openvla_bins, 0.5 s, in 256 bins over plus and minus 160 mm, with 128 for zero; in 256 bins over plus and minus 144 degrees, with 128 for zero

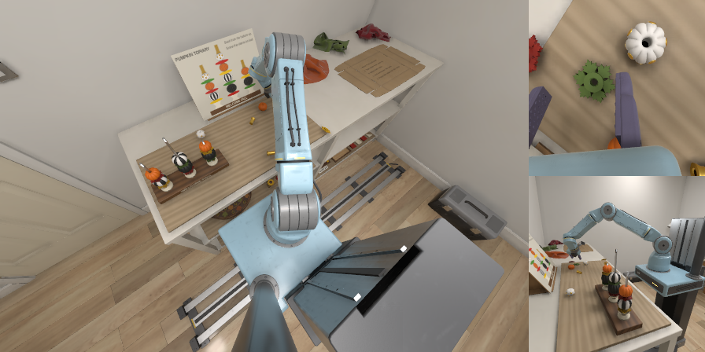R 84 -380 902, 54 43 72, -7 88 -47, 66. Camera 702, 0 -46 -89

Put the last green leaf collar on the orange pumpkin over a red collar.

122 124 130 128 134 140 235
